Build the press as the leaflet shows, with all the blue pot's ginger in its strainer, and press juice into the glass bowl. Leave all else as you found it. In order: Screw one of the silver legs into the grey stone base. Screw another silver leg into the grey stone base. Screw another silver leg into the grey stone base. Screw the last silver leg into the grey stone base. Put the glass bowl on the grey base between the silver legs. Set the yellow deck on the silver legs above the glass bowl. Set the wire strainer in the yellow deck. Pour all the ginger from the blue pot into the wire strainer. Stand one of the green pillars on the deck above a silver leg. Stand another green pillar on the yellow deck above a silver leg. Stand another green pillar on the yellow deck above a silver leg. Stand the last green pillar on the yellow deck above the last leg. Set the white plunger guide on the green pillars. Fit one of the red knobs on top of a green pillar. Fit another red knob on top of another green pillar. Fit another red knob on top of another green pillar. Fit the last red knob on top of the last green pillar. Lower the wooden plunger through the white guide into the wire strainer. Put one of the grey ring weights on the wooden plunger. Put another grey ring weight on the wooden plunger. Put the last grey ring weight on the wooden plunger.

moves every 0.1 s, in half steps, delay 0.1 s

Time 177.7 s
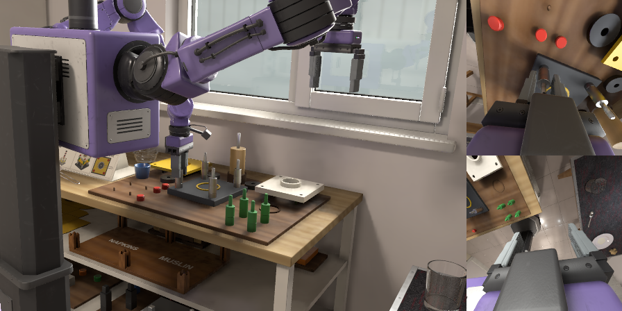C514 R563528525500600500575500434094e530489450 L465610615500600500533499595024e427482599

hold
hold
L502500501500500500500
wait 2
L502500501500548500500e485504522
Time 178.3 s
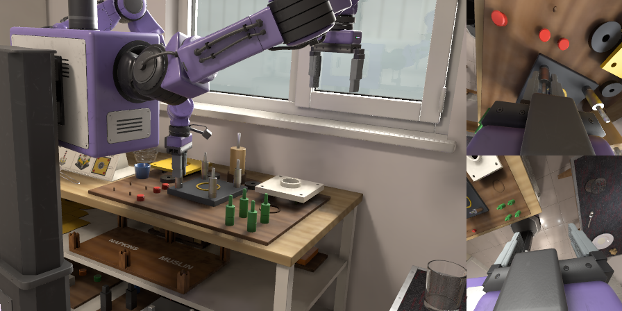C514 R563527525500600500575500434094e530489450 L465610615500600501530499595024e428482598

L500500500500596500500
L499500502500632500500
L499500502500644500500e460514553
L499500502500648500500
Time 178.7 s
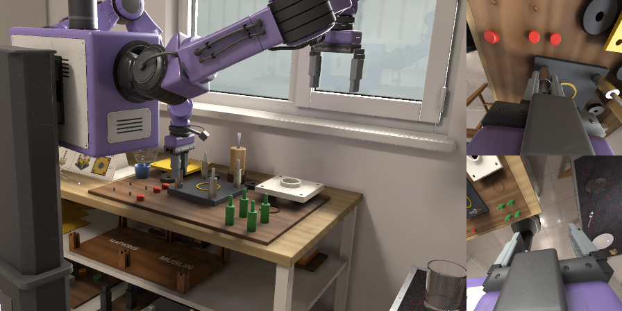C514 R563528525500600500575500434094e530489450 L465610615500600501574499568024e423483605

L499500502500648500500
L501500503498648499500e452528556
L501500503498648499500
L501500503498648499500e450538556
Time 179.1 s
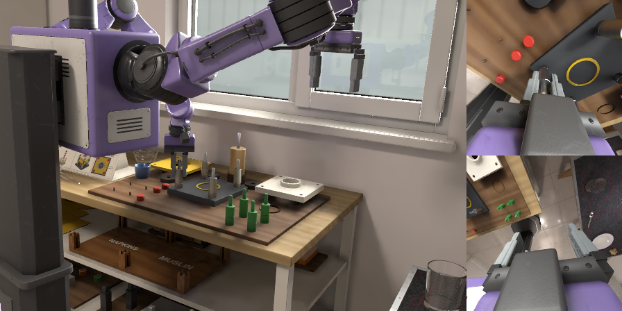C514 R563528525500600500575500434094e530490450 L465610615501600500599499489024e416487613

L501500503498648499500
L501500503498648499500e452544548
L501500503500648500500
L501500503500648500500e457548540
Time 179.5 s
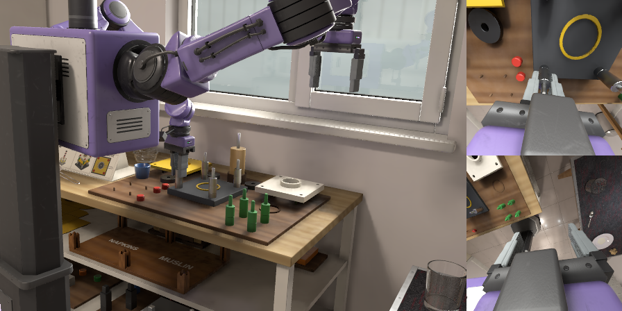C514 R563528525500600500575500434094e530489450 L465610615501600500557500418024e409493621

L501500503500646500500
L501500503498646499500
L501500503498648499500e467542525
L501500503500648500500
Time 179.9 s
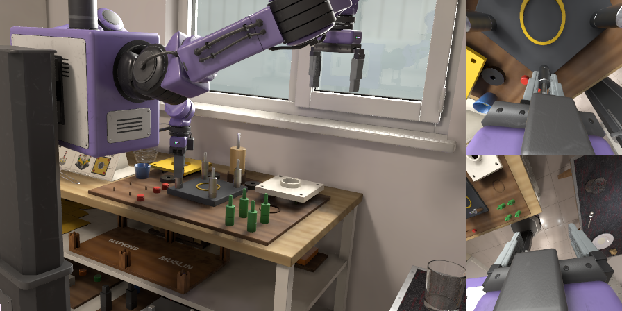C514 R563527525500600500575500434094e530489450 L465610615500600500476500403024e403500626

L501500503500648500500e473542519
L502500501500648500500
L502500501500648500500e478540515
L502500501500648500500
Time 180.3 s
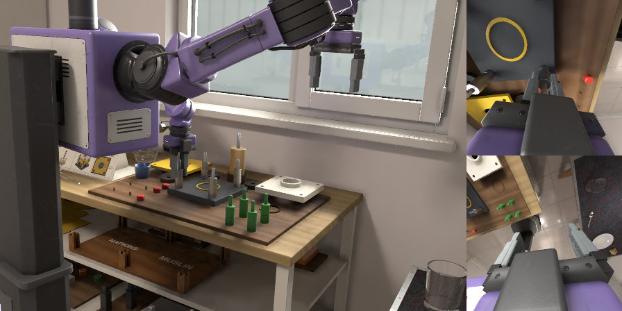C514 R563528525500600500575500434094e530489450 L465610615500600500411500454024e398506629

L502500501500648500500
L502500501500648500500e483532509
L502500501500648500500
L502500501500648500500
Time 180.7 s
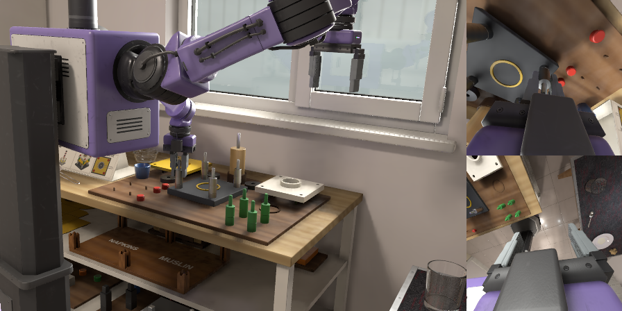C514 R563527525500600500575500434094e530489450 L465610615500600500404500527024e396510630

L502500501500650500500e485526505
L502500501500650500500
L500500500500646500500e484526504
L497502498499620502500
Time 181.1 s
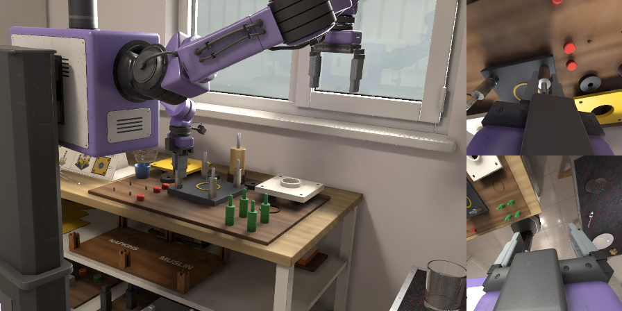C514 R563528525500600500575500434094e530490450 L465610615500600500465500594025e393515631

L496502500501590503500
L496502500500566500500
L497502501500556500500
L497502501500554500500e494514503
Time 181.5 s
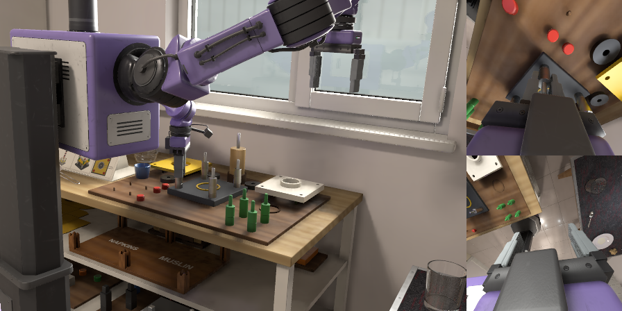C514 R563527525500600500575500434094e530490450 L465610615500600500516500599025e392517632

L499502502500550500500
L499502502500536500500
hold
hold
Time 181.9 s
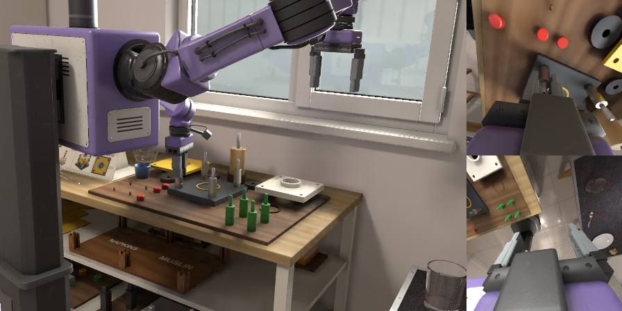C514 R563527525500600500575500434094e531489450 L465610615501600500539500592024e391519632

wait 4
L499500502500500500500
hold
hold
hold
L499500502500500500514
